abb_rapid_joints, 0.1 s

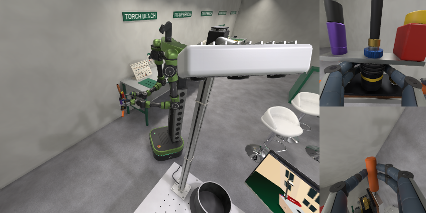R joints -36 -20 108 -110 -47 -75, 512 -109 979, 88 -14 -46, -46 6 -89, 16, tips 0 -18 145, 12 15 145, -12 16 145. L joints -20 -17 109 81 -29 11, 544 25 1026, 99 -16 -7, -16 -99 0, 39, tips 0 28 144, 12 -29 146, -12 -28 147. Torso joints 696. Base. Camera 482 1300 1866, -22 -77 -59, -96 27 1
T_ROB_R: MoveAbsJ [-36.2,-20.0,107.7,-109.8,-46.6,-75.1], vmax, fine, tool0;
T_ROB_R: g_MoveTo 16.5;
T_ROB_R: Set_thumb [0.0,-18.2,144.7];
T_ROB_R: Set_index [11.5,15.2,145.2];
T_ROB_R: Set_middle [-11.5,15.5,145.1];
T_ROB_L: MoveAbsJ [-20.1,-17.4,109.3,81.0,-29.4,11.2], vmax, fine, tool0;
T_ROB_L: g_MoveTo 38.8;
T_ROB_L: Set_thumb [0.0,27.6,144.2];
T_ROB_L: Set_index [11.5,-28.9,146.1];
T_ROB_L: Set_middle [-11.5,-27.7,146.5];
Set_torso [696.3];
Set_base [0.0,0.0,0.0];

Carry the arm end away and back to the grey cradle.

T_ROB_R: MoveAbsJ [-36.3,-20.2,107.8,-109.7,-46.7,-75.2], vmax, fine, tool0;
T_ROB_R: g_MoveTo 1.9;
T_ROB_R: Set_thumb [0.0,9.4,132.2];
T_ROB_R: Set_index [11.5,-7.8,134.1];
T_ROB_R: Set_middle [-11.5,-10.2,131.3];
T_ROB_L: MoveAbsJ [-20.0,-17.7,109.9,81.1,-29.8,11.4], vmax, fine, tool0;
T_ROB_L: g_MoveTo 24.3;
T_ROB_L: Set_thumb [0.0,-3.5,131.5];
T_ROB_L: Set_index [11.5,-1.8,137.4];
T_ROB_L: Set_middle [-11.5,-1.1,137.5];
Set_base [-52.9,-22.8,-2.6];
